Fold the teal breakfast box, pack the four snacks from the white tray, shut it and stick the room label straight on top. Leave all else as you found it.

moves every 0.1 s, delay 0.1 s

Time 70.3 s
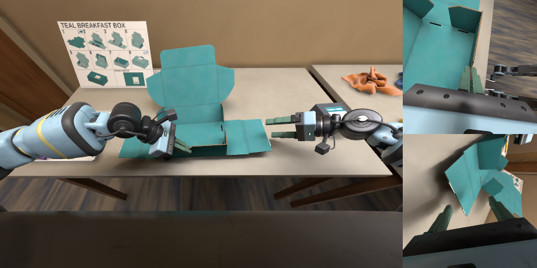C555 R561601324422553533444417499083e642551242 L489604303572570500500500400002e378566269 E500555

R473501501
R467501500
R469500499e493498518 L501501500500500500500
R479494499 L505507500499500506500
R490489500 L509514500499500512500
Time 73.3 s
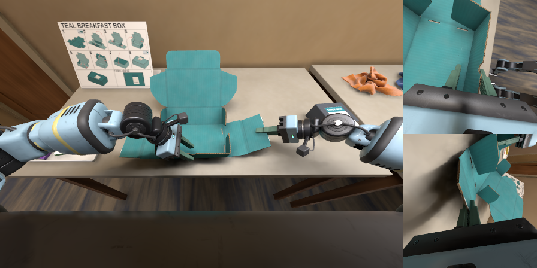C555 R553607325421552532444417498002e639553248 L492610303557582500501500400054e387564278 E500555

hold
hold
hold
L498494497
L495483492
L490472491500500495500
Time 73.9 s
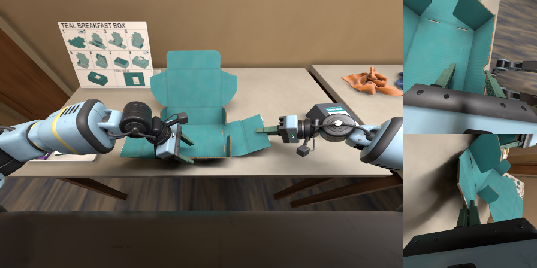C555 R553607325421552532444417498002e639553248 L492609303557582500500500400064e387564278 E500555

L487464495500500488500
L481465504500500483540
L474474513500500483500
L470482522500499484500
L470486526500499484500
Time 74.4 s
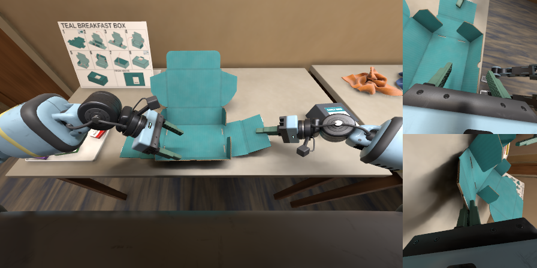C555 R553607325421552532444417498002e639553248 L483593303573568501501500400087e374561267 E500555

L472491530500500484500e490505483
L476498534500500485500
L480503537500500485500
L483506538500500485500
L487509530501499488500
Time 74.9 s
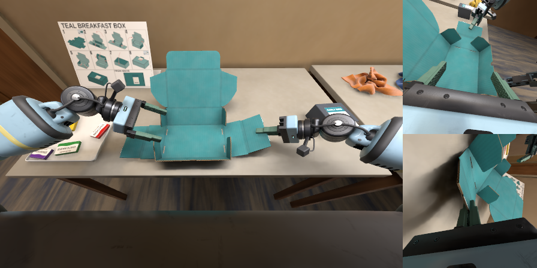C555 R553607325421552532444417498002e639553248 L468589320590544501501499400104e370566259 E500555

L494513514501499494500
L499514503
L501513500
L501511498
L501507495
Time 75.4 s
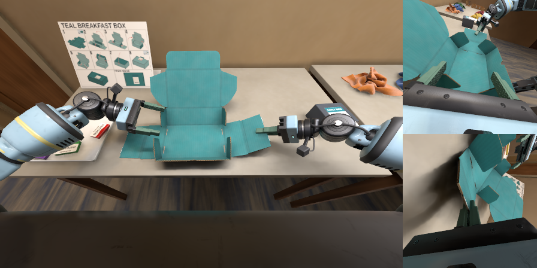C555 R553607325421552532444417498002e639553248 L465596328594534502502500400104e374573260 E500555

L500507493499500501488
L500508493
R500501501500500500518 L500509493498500501479
L500510493
R510494501 L500509495498500501489
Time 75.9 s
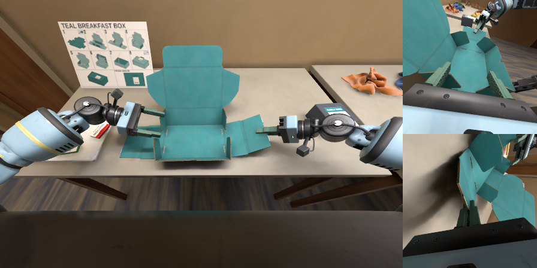C555 R553608325421552532444417498013e639553248 L465598325594534503502501400080e372574258 E500555

R529483503 L500510497
R534485503496499500480 L500510499499500501481
R522501502490498500500 L500513500
R509513502486497500500 L500512501498500500476
R506517501484497500500 L500512501
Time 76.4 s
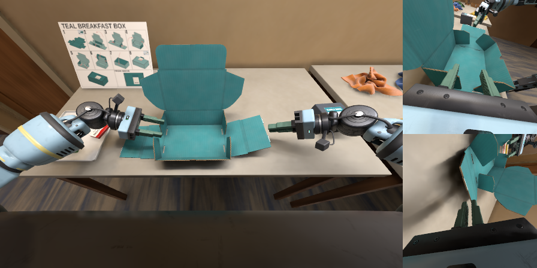C555 R564605326421555525444417505000e640552246 L465602324594534502502501400042e373575257 E500555

R506517501484497501500 L500509500499500501478
R507517500485497501500
R506517500485497500500
R506517500484497500500
R496514500488497499500
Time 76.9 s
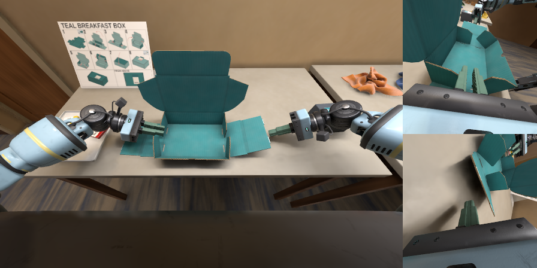C555 R567613326419559506444421524000e636555253 L465604324594534502502500400013e373576257 E500555

R477510499495498497500
R465496499500499495500
R464477500502499494500
R475472500502499495500
R489485500
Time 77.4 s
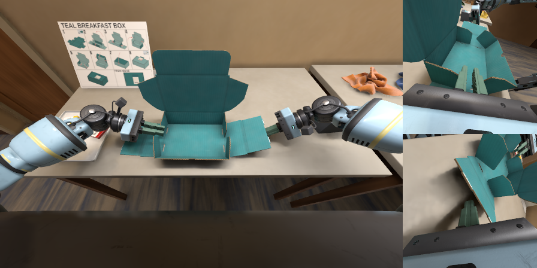C555 R556613325423564497438427529000e632555261 L465604324594534502502500400013e373576257 E500555

R498497500
hold
R500500500
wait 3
R499499500
hold
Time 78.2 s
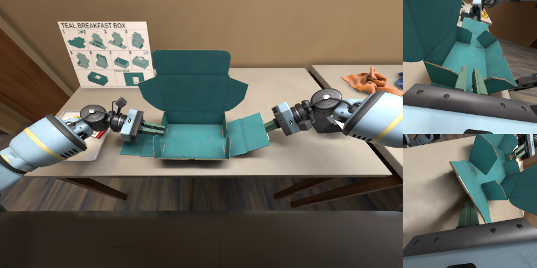C555 R553609325424565497437428528000e632553262 L465604324594534502502500400013e373576257 E500555

R500500500
hold
L500500500500500500505
L500497502500502500500
L501494504500504500509
R500500500 L501492504
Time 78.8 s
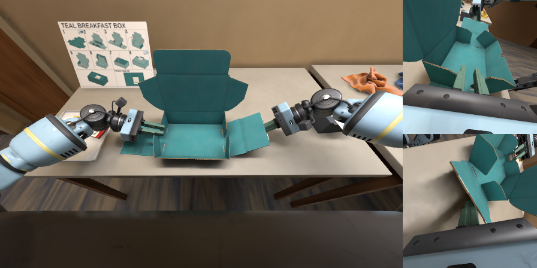C555 R553609325424565497437428528000e632553262 L465603324594534500500500400025e374576258 E500555

L500492504500501500513
L500492504
L500493505500500500514
L500494505
L500494504500500500514
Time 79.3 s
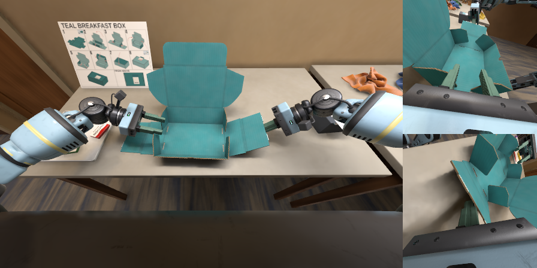C555 R553609325424565497437428528000e632553261 L465600326594534498498500400054e375575260 E500555

L501494504
L501495503500500500516
L500497501
L499498498500500500520
L500499495
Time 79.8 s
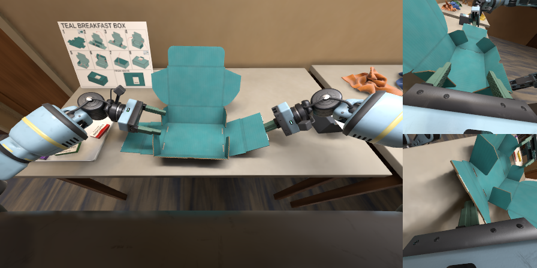C555 R553609325424565497437428528000e632553261 L465597328594534498498500400083e375574261 E500555

L500500493
L500501495
L499501497
hold
hold
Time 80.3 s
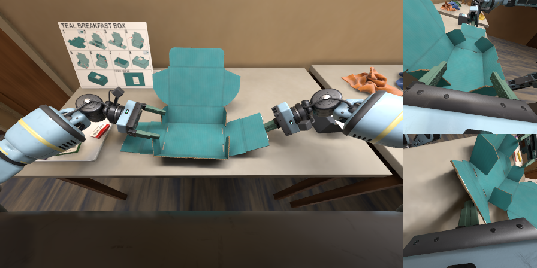C555 R553609325424565497437428528000e632553261 L465597325594534498498500400101e374574260 E500555

hold
L500494500497501500500
L500488501494502500508
L500487509491502500500e507492515
L501490516490501500500
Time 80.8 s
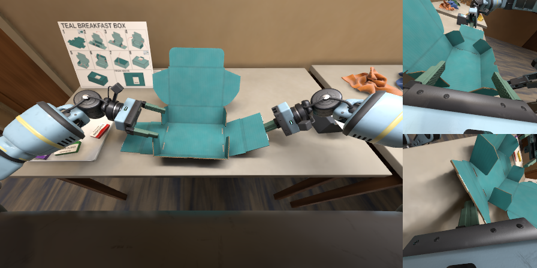C555 R553609325424565497437428528000e632553262 L465594326594534494496494400109e374573261 E500555

L501496517
L501502512498500500500
L500507505
L500511500
L500510496
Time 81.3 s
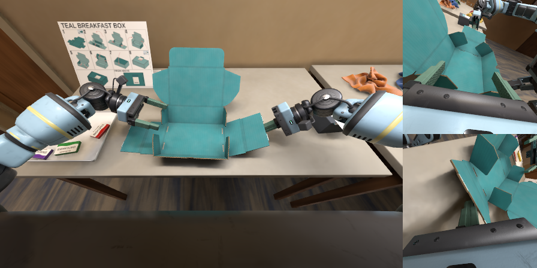C555 R553608325424565497437428528000e632553261 L465594332594534491496486401109e379572267 E500555

L500506492
L499507490
L499508491500500501497
L499510495504500501500
L500512497508500500485
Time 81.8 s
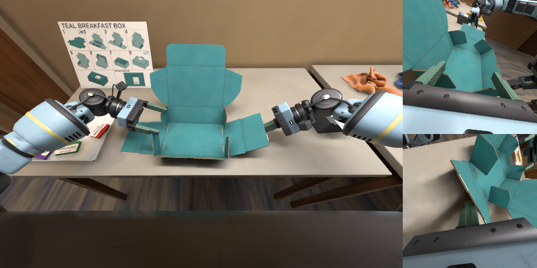C555 R553608325424565497437428528000e632553262 L465596328594534493496489401106e377573265 E500555

L501512499508500500500
L501509500505500501500
hold
hold
hold
L500503499494500501500
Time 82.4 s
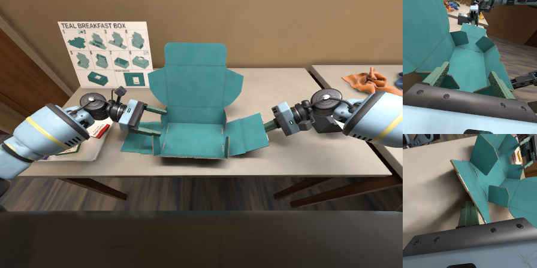C555 R553608325424565497437428528000e632553262 L465598328594534496496501400091e376575262 E500555

L499501499490500501500
L499501498492500501500
L500502496496500501512
L500503496
L499505498499500501500
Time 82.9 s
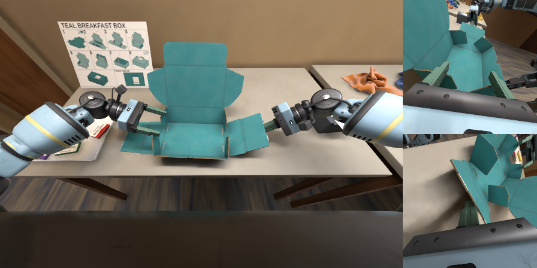C555 R553608325424565497437428528000e632553262 L465597327594534493495492400100e376574263 E500555

L499507499503500500500
L500509500507500500500
L500508501505500501500
L500506501501500501490
L500507501
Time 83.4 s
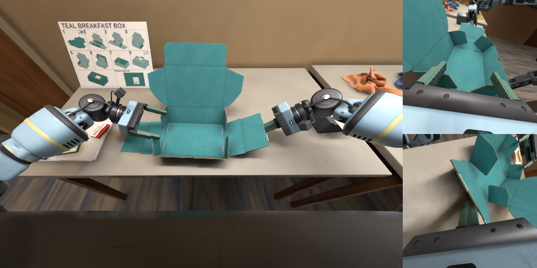C555 R553608325424565497437428528000e632553262 L465598327594534496495501400103e376575261 E500555

L500508501498500501473
L500509501
L500508501499500500479
L500510502
L500509502499500501481
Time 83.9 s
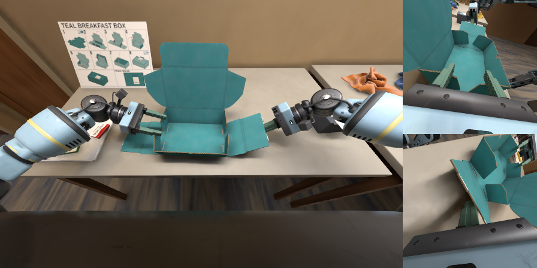C555 R553608325424565497437428528000e632553262 L465600327594534495495501400061e376576262 E500555

L500511501499499501500
L500510501
L500509501499500501486
hold
hold
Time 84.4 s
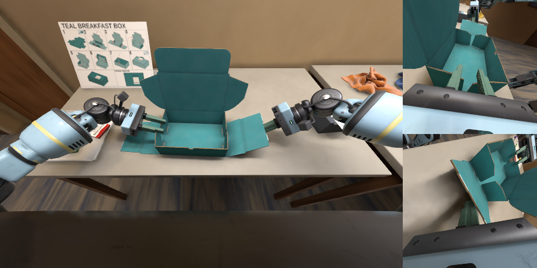C555 R553608325424565497437428528000e632553262 L465603328594534495495500400026e377577262 E500555

hold
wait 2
R492490499501501496500e501489501 L500509500
R484480499502502493500e499482505 L500513500
R480475498502502492500
R479477499502502491500
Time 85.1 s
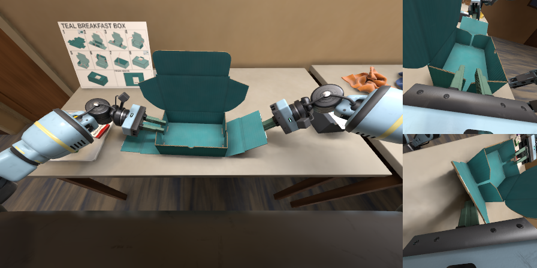C555 R549604325428569500433431528000e632550263 L465604328594533495495500400025e378577262 E500555

R473479501502499488500 L500512500
R467480502503496484516
R464486503503495481500e470473534
R465494503502495481536e462473536 Le499500500
R467501503502494481500
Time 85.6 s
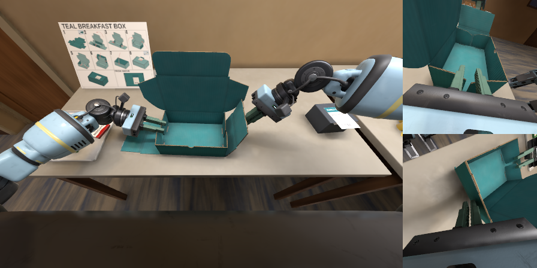C555 R534593325448585502417449522013e622538275 L465604328594533495495500400024e378578262 E500555

R471506503502494482525 L500510500
R481512502501494482500 L500508500
R489513502500494482500 L500505500
R493514501500493482500
R494514501500493483494 L500505500
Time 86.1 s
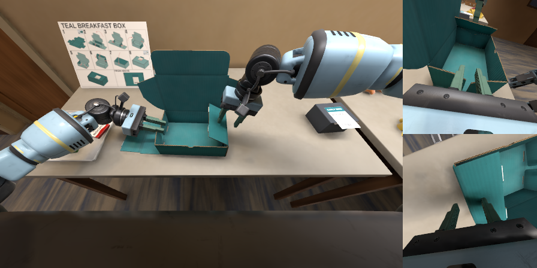C555 R522596325480598501403480511051e600529290 L465604328594533495495500400025e377576262 E500555

R496517500503495487500
R500521501507498492497e488498504
R503525501512499496500
R503527503516499498500
R502528503518500499500
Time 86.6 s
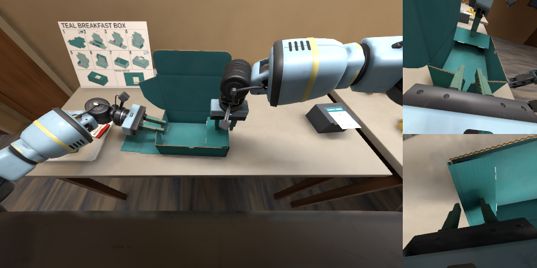C555 R520607326501599515400500504044e589527294 L465603328594534495495500400026e377576262 E500555

R502527503518500499492
R502519502517500499500
R502510502515500499497
R505502501509500500500
R508498501502500500492
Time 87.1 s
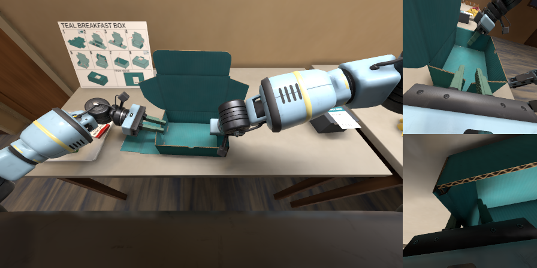C555 R521615327502590543400500504033e588530295 L465603328594534495495500400026e377576262 E500555

R509496501
R507496500
R502499500
R498501500500500500490
R497503500500500500490
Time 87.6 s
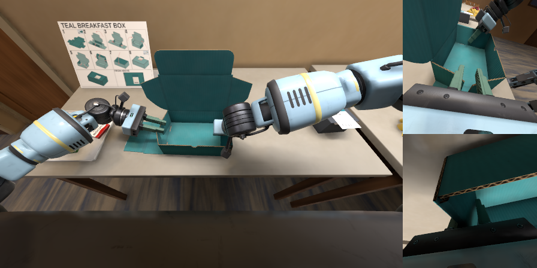C555 R523614327502589545400500504027e591529294 L465604328594534496495500400027e377576262 E500555

R497503500500500499490
R497502501500500499490
R498502501500499499490
hold
hold
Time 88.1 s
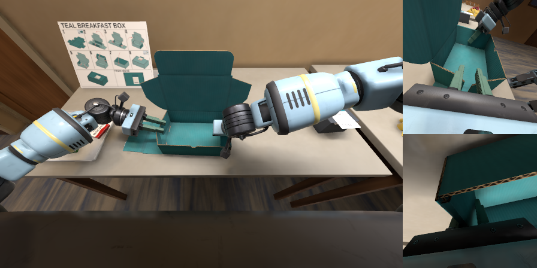C555 R523614327501589546400499504023e591530294 L465604328594534496495500400027e377576262 E500555

hold
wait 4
R496502500499500498513
R494503500
R496503501
R500502501500499499496
